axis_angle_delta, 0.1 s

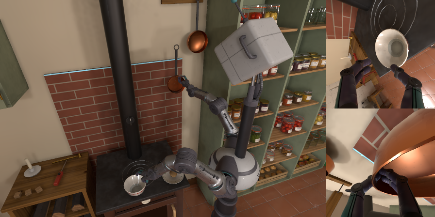R 477 -399 1393, 78 -49 38, 57 35 -74, 0, tips 0 -5 96, 8 3 96, -8 6 96. L 453 230 1009, 70 -13 -70, -69 12 -71, 32, tips 0 22 96, 8 -21 97, -8 -21 97. Camera -24 793 1838, 42 -77 -48, -89 -46 -4

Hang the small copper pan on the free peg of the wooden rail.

right position: -0.1 0.0 2.1; rotation: 0.26 -0.96 0.06 0.3; thumb: 0.0 2.4 -1.8; index: 0.0 -1.0 -0.4; middle: 0.0 -2.6 -1.9
left position: -0.1 0.0 2.0; gripper: 3.2; thumb: 0.0 -0.1 0.0; index: 0.0 0.0 0.0; middle: 0.0 0.0 0.0
